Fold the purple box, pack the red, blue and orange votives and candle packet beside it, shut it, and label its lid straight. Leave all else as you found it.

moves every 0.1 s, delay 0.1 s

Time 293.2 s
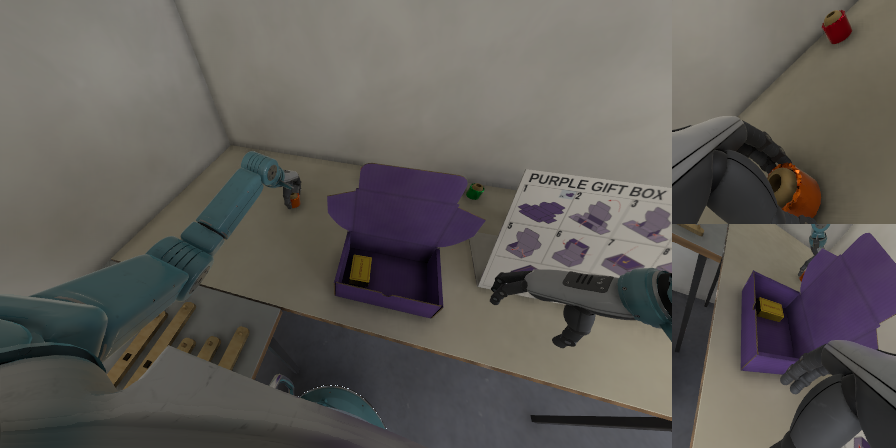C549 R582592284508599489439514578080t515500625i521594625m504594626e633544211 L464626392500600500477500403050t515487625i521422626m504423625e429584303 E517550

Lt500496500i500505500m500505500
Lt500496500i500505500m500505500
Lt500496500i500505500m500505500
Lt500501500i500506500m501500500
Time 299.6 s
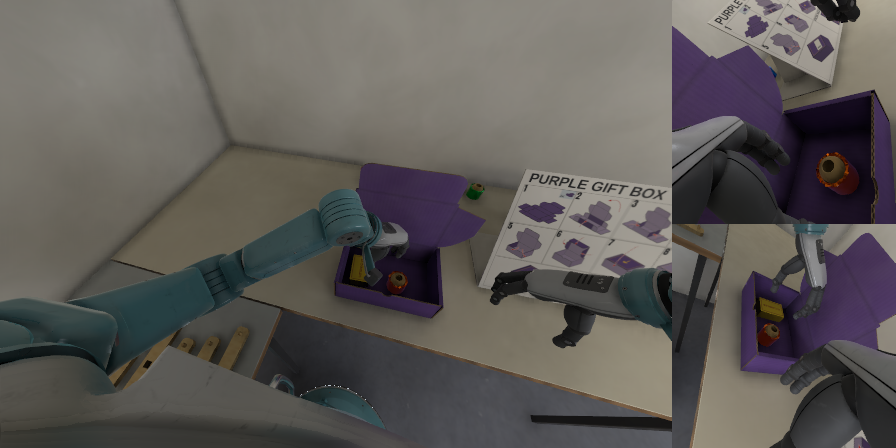C550 R582592284508599489439514578080t515500625i521594625m504594626e633544211 L522605321502600501415502447070t515496624i521410626m504410626e435591297 E517550

L444497512501497499500
L444497514501497500500e444486491
L445498516501497500500
L445499518501496499500
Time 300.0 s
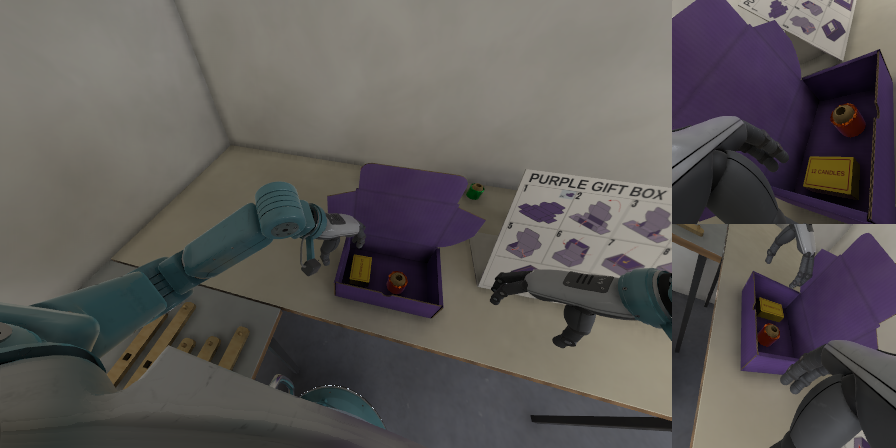C550 R582592284508599489439514578080t515500625i521594625m504594626e633544211 L502603325503600503418504443074t515498624i521409626m504408626e417588294 E517550

L446501520501496499500
L447501522501496499500
L448502525501495498500
L449503527502495498500
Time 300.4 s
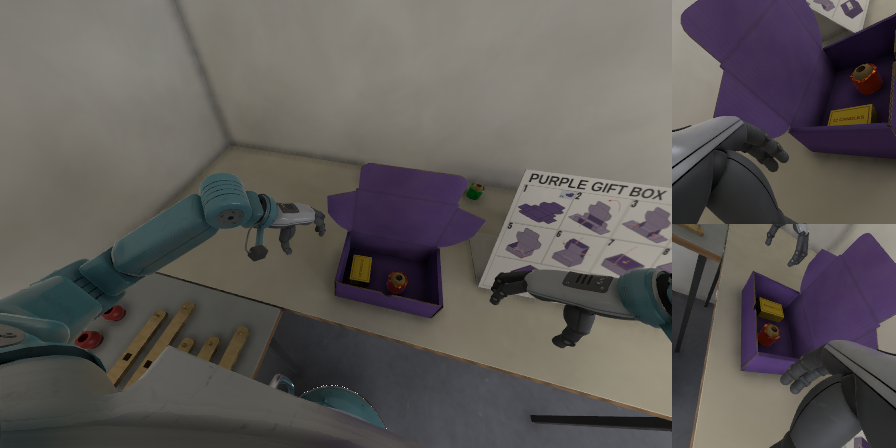C549 R582592284508599489439514578080t515500625i521594625m504594626e633544211 L479603334504600505421506439074t515498624i521409626m504408626e396578286 E517550

L450503528502495498500
L451504529502495499500
L451504531502495499500
L452504532502495498500e487483492
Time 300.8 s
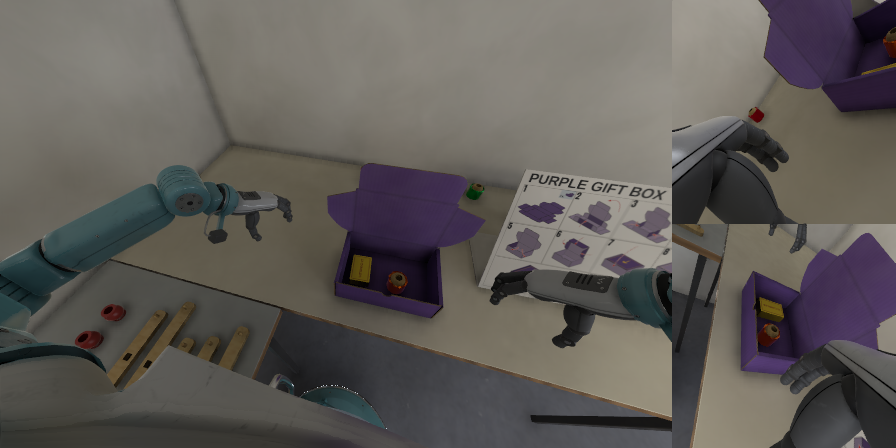C549 R582592284508599489439514578080t515500625i521594625m504594626e633544211 L455605347507599508426511433074t515498624i521409626m504408626e380563278 E517550

L453504533502494498500
L454505533502494498500
L453504534503494498500
L454504534503493498500
